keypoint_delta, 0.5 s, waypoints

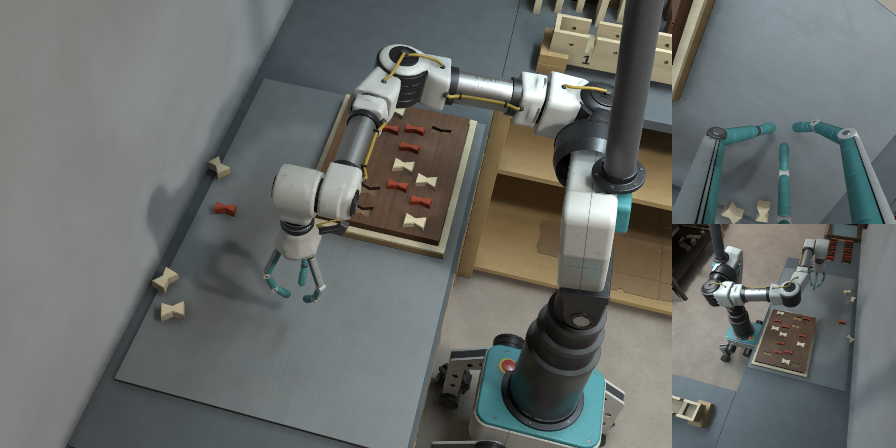R -40 1370 950, 0 100 0, -27 0 -96, 30, tips 0 -21 200, 19 11 199, -18 11 200. Base. Camera 2259, 2 78 63, 100 -2 0

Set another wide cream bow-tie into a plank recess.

R500501498498499497500499505t500500500i501500500m500500500 B501628500
